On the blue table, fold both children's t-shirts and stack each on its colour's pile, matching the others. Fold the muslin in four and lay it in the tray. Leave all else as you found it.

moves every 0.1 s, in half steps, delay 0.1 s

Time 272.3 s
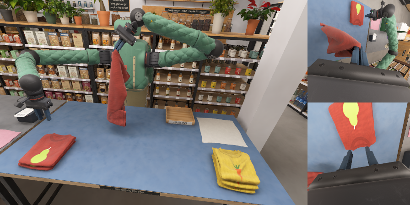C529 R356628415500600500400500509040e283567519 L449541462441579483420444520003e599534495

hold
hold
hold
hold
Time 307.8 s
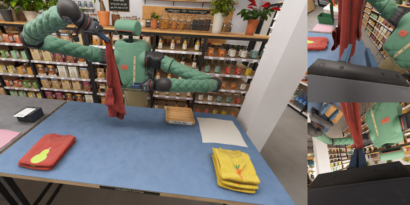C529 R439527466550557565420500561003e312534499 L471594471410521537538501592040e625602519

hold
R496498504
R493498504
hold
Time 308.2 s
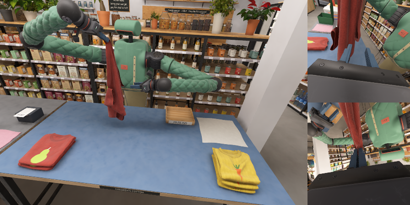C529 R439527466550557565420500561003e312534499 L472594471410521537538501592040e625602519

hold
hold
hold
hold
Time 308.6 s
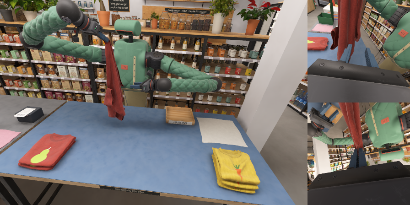C529 R439527466550557565420500561003e312534499 L472594471410521537538501592040e626602519

hold
hold
hold
hold
hold
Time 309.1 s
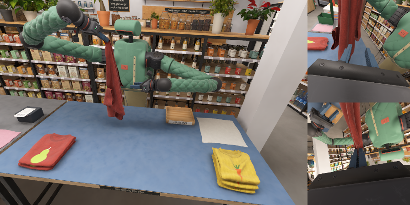C529 R439527466550557565420500561003e312534499 L472594471410521537538501592040e625602519

hold
hold
hold
hold
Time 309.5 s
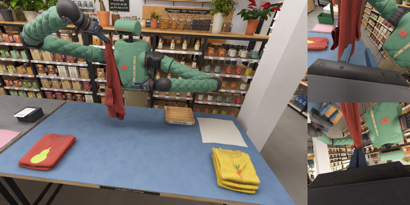C529 R439527466550557565420500561003e312534499 L472594471410521537538501592040e625602519

hold
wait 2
L497500506
L496504510501498501500
L492508514501496501500
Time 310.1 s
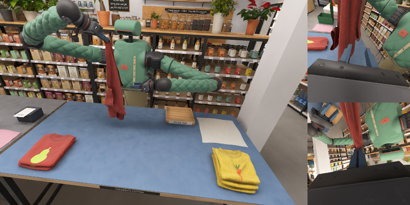C529 R439527466550557565420500561003e312534499 L471595472409520537538501593040e626603519

L487512518500494500496
L482516521500492500500
L479518521500490503495
L478516520500490503500
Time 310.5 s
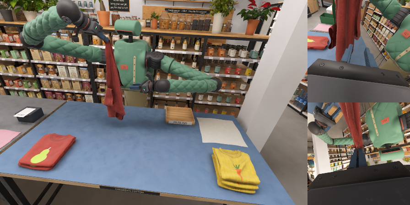C529 R439527466550557565420500561003e312534499 L468598475407519532532500595035e627604521

L476514519501490501500
L473510516501492501500
L473508513500492503497
L473506510499492501500e493504487
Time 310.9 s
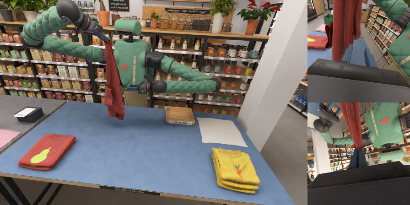C529 R439527466550557565420500561003e312534499 L464601478405518526527500596032e627605522

L472504512500494500500
L469502509
L466504509
L465500507
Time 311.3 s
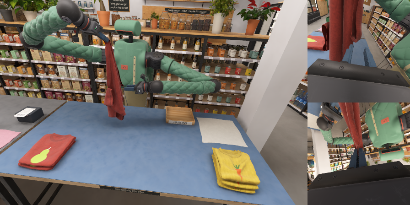C529 R439527466550557565420500561003e312534499 L457603480404517523523500597032e624606518

L465498507
L466496509
L470492507e479500470
L477484503
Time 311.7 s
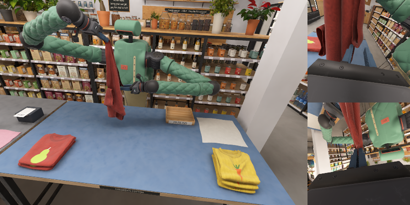C529 R439527466550557565420500561003e312534499 L451603481404517523523500597032e621607513

L486480500
L493482499
L496484499
hold
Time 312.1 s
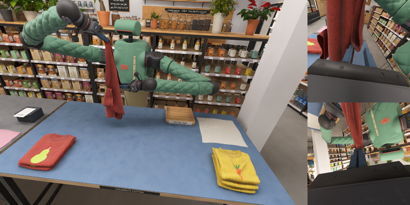C529 R439527466550557565420500561003e312534499 L448599480404517523523500597032e618605509

hold
hold
hold
hold
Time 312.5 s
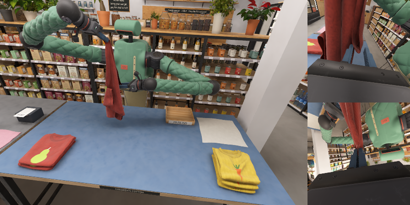C529 R439527466550557565420500561003e312534499 L448599480404517523523500597032e618605509

hold
hold
hold
hold
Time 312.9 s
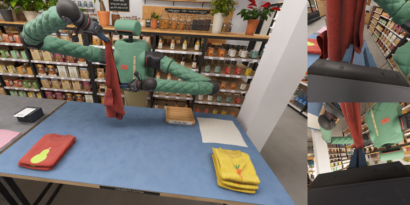C529 R439527466550557565420500561003e312534499 L448599480404517523523500597032e618605509

hold
hold
hold
hold
hold
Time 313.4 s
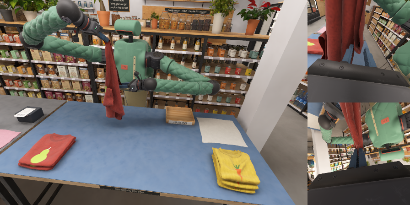C529 R439527466550557565420500561003e312534499 L448599480404517523523500597032e618605509

hold
hold
hold
hold
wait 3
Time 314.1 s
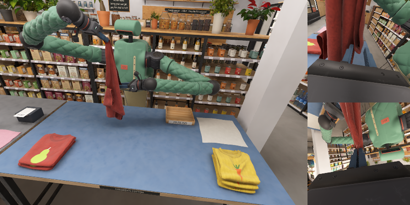C529 R439527466550557565420500561003e312534499 L448599480404517523523500597032e618605509

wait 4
L499496504500500500494
L499496507500500500487
L499498507
L499498507500500500493
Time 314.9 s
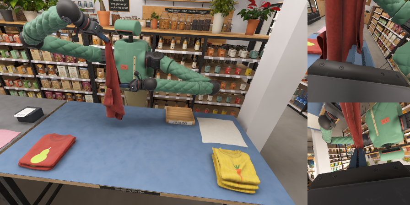C529 R439527466550557565420500561003e312534499 L448599480404517523523500597019e618605509

L499498507
L497498509500500500494
L497498509500500500494
L499496510
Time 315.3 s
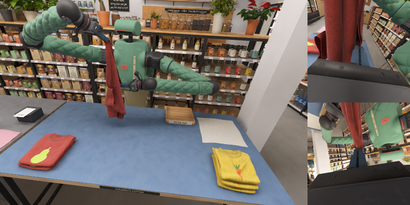C529 R439527466550557565420500561003e312534499 L448599482404517523523500597003e619605510

hold
hold
hold
hold
